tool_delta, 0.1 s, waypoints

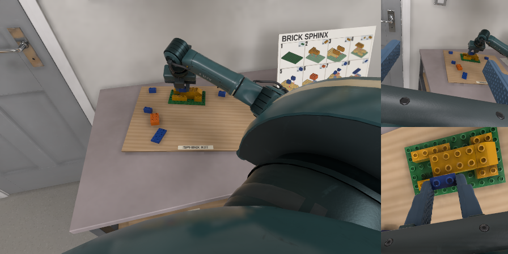R -32 410 605, 3 89 45, 100 0 -7, 30. L -369 58 -44, 10 7 99, 99 5 -10, 110. Base. Head -44 47. Camera 493, 0 73 69, 100 0 0

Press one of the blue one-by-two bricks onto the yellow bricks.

R492501518500500500491 L500500500 B500500500 E504498
